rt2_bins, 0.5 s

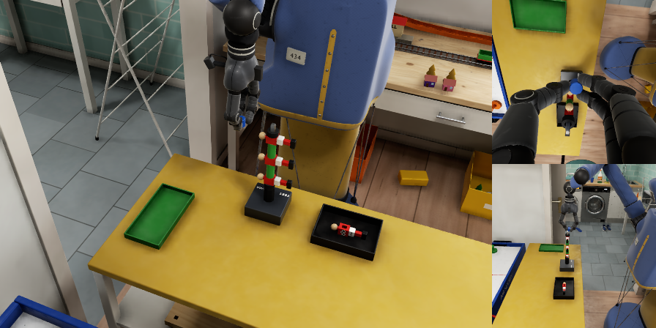R 641 -52 272, 0 0 -100, -100 1 0, 10, tips 0 -17 176, 15 16 178, -15 15 178. Camera 1595 313 1042, -70 -26 -67, -36 93 2

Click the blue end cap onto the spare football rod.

0 132 182 190 128 128 128 255 128 128 128 128 128 128 128 128 128
